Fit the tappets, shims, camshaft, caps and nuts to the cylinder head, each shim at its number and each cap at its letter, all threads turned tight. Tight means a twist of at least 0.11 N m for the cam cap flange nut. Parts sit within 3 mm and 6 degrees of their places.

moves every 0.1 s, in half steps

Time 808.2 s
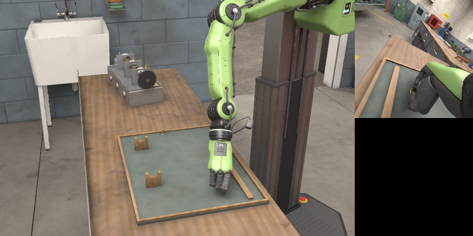C526 R527672492500600500486500401011t517529607i517565608m506544574r490540566e533566561

R500464500e500466500
R502452501e501454498
R500450503e501452498
R500456503e499458504
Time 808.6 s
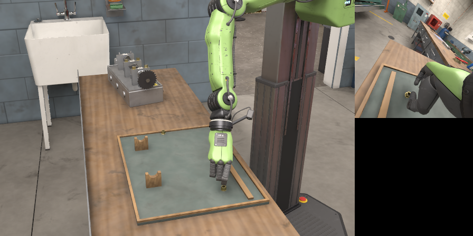C526 R527663492499600500486500401011t517529607i517565608m506544574r490540566e533557561

R502470501e499472504
hold
hold
hold
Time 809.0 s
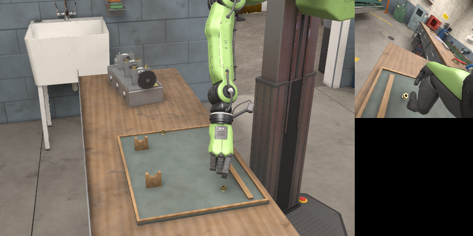C526 R527659492500600500486500401011t517529607i517565608m506544574r490540566e533553561

hold
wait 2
Rt501496506i499506507
Rt500485515i497519516
Rt499469517i497533515
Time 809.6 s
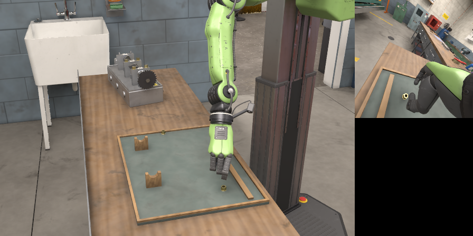C526 R527659492500600500486500401019t518524613i516572617m506544574r490540566e533553561

Rt500465511i499533508
Rt498473502
Ri501509499
Rt498495499
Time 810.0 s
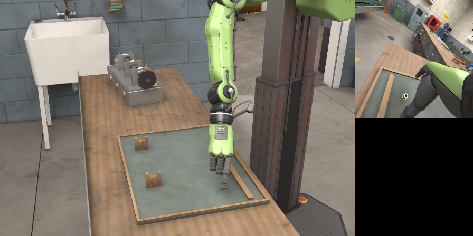C526 R527659492500600500486500401070t516489623i515605624m506544574r490540566e533553561

hold
hold
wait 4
R498492499507494492500t500513502i500487502
R496482499513490485500t500517502i500483502
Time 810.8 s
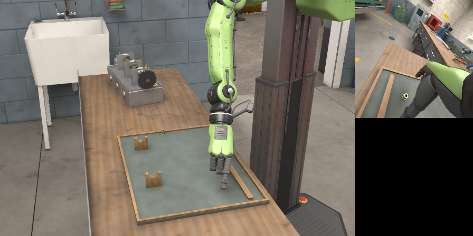C526 R527659492502600501488502401069t515490624i515603624m506544574r490540566e533553560

R498476499517488483500t500515501i500485501
R500476500516490485500t500510500i500489500
R502478501513492488500t500509500i500489500
R502482501511494491500t500512500i500489500
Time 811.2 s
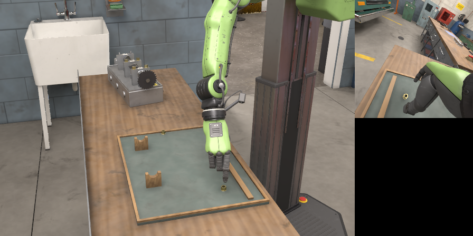C526 R527654492512598513496514401042t515507625i515584626m506544574r490540566e536549556

R502490501t500511500i500489500
Rt500509500i500488500
Rt500508500i500489500
Rt500509500i500494500
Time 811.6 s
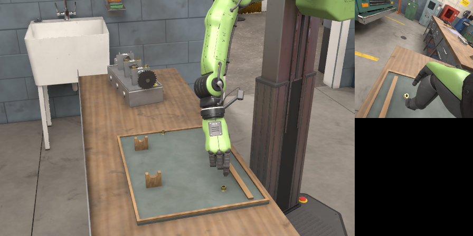C526 R528653492514598516498516401023t515519625i515570626m506544574r490540566e536549555

Rt500502499i500496499
R502502501t500502500i500498500
R502514501t500502499i500497499e500514500
R500530500t500507499i500494499m500500498r500500499e500530500
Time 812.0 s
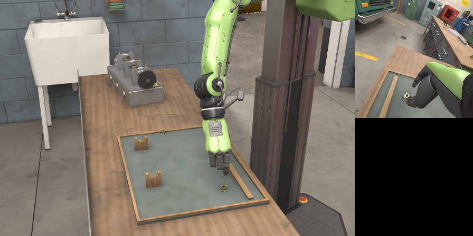C526 R528653493514598516498516401017t515523625i515567625m506544574r490540566e536550555

R498542499t500501500i500499500m500499500r500499500e500542500
R498540499t500503499i500497499m500500499r500500499e501542498
R500528500t500500501i500503501m500500501r500500501e501528498
Rt500501500
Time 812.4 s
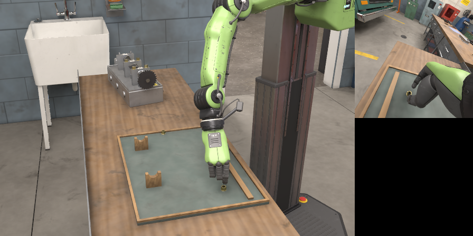C526 R528661493514598516498516401011t515527624i516563625m506543574r490540566e536558555

R502500501500500500500
hold
hold
hold
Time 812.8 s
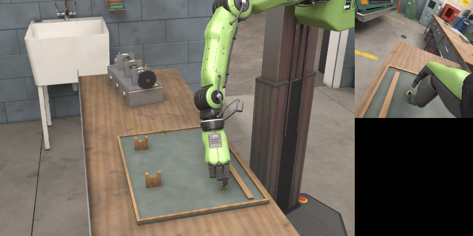C526 R528662493514598516498516401012t515528624i516566626m506543574r490540566e536558555

R501512498496504507500
R504522501491508516500
R506526502486508520500
R505520504484508518500
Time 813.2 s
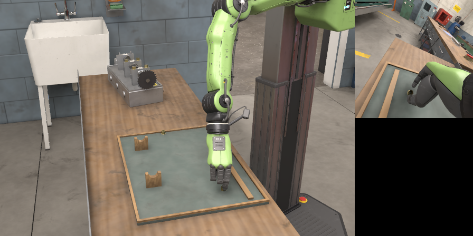C526 R528666493504600508492508401012t515528624i516566626m506543574r490540566e536558556

R500518503484506513500
R500516503485502505500
R500512503
R502504501496500499500
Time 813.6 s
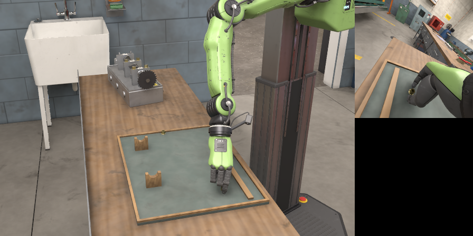C526 R528669493500600500490500401012t515528624i516566626m506543574r490540566e533564562

hold
hold
R502500501i499501499
Rt500504500i500495500
hold
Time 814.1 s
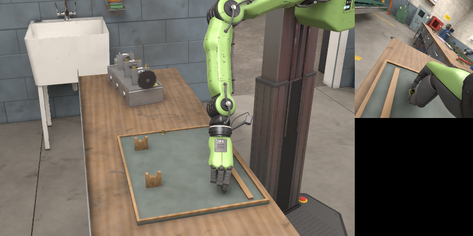C526 R528669493500600499489500401012t515528624i515565625m506543574r490540566e532564563

Ri500496500
Rt500504500i501493499
Ri501494500
Rt500503500
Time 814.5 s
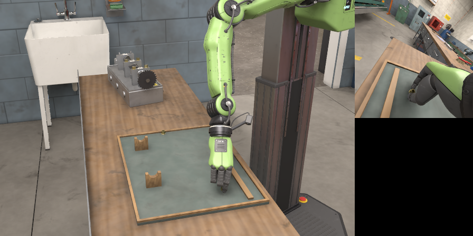C526 R528669492500600499489499401004t516533624i516560626m506543574r490540566e533564562

Rt499504500i500495500
Rt500503499i501496498r500500499
Rt500507498i501492497m500500498r500500497
Rt501511496i502489495m500500497
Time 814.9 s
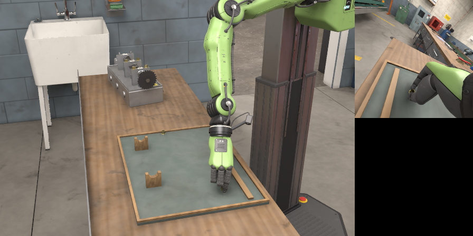C526 R528669492500600499489499401003t515533624i516558626m506544574r490540565e533564562

Rr500500497
Ri502489496m500500497r500500497
Rt501511497m500500497r500500497
Rm500500497r500500497
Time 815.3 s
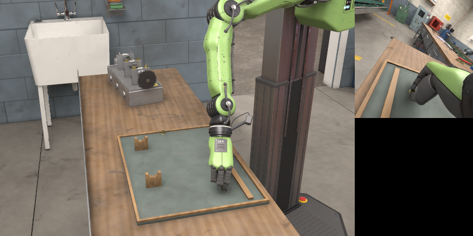C526 R528669493500600500489500401002t515534624i516558625m506544570r490540562e532564563

hold
R500496500m500500497r500501497
R500484500e500484500
R502468501e500468500
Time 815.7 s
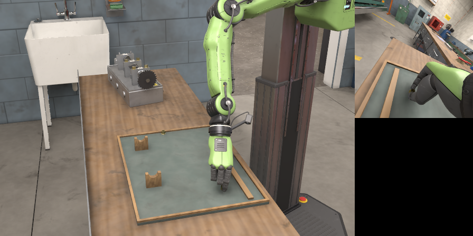C526 R528668493501600499489500401002t515535624i516558625m507544567r490541558e532563563

R502454501m500500497r500501498e501454496
R500444503e503444490
R500440503e506440487
R500444503t502511497m500501498r500501499e505446491
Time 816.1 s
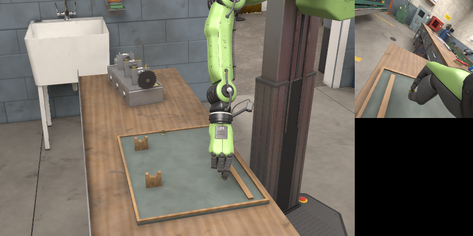C526 R528657492500600501489501401002t515535624i516558625m507544564r490542556e533552561

R502450504e501454498
R500448506e501454498
R500448506e501454498
R502454504e499460504
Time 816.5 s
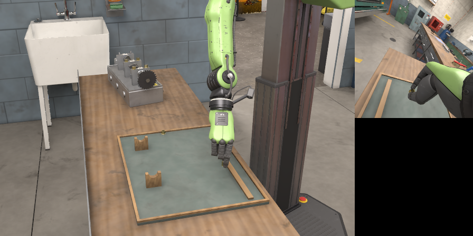C526 R528649492500600501489501401002t516535624i516558625m507545563r490543556e533542561

R502468504e494474513
hold
hold
hold
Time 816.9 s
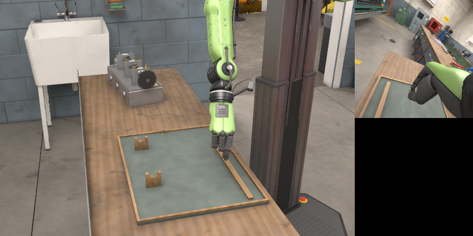C526 R528643493500600499489499401002t516535624i516558625m507545563r490543556e532539563

hold
hold
R503498500
R509490489500494500500
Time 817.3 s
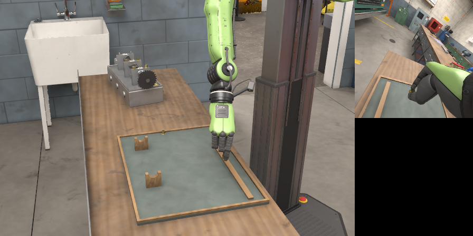C526 R528643493500600499489499401002t516535624i516558625m507545563r490543556e532538563

R527472465500484500500
R551450438500474500500
R570438425500466500500
R574438432502466501500
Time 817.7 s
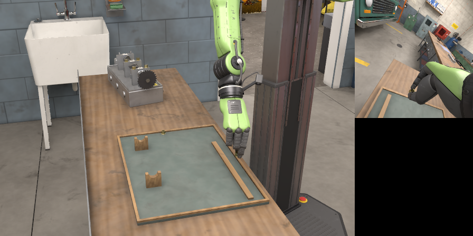C526 R537634482501600499507499400002t516535624i516558625m507545563r490543556e537532554

R561450450502474501500
R535470475500484500500
R512488492
hold
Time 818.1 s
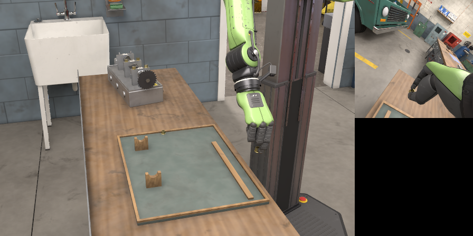C526 R546628475500600500520500402002t516535624i516558625m507545563r490543556e542527548

hold
hold
B499500499
B496500493
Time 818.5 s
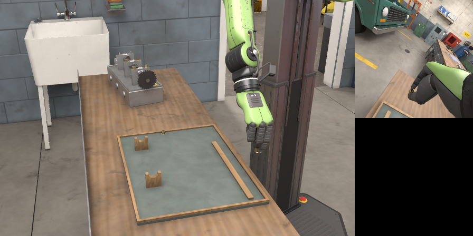C526 R546628475500600500520500402002t516535624i516558625m507545563r490543556e541527549

B491500484
B485500474
R493498505 B479501464
R495498506 B473501455
